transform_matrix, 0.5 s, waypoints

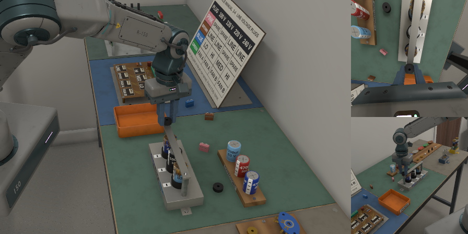R 510 137 970, 0 0 -100, -83 -56 0, 23. Base. Camera 620 -697 1592, -8 80 -59, 99 14 4
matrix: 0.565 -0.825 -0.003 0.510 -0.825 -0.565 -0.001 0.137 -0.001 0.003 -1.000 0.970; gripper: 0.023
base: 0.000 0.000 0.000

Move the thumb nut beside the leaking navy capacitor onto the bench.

matrix: 0.995 -0.104 -0.008 0.510 -0.104 -0.995 0.000 0.137 -0.008 0.001 -1.000 0.972; gripper: 0.015
